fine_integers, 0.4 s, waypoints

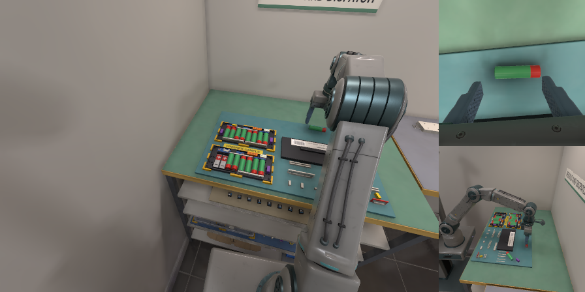R 647 -121 58, -2 0 -100, -9 -100 0, 75. Base. Camera 3 165 515, 69 13 -72, 18 -98 0
64715,-12118,5808,31356,-1367,-353,7481,0,0,0

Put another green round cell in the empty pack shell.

65332,-12991,5284,31237,-2219,-85,7481,3,1,1
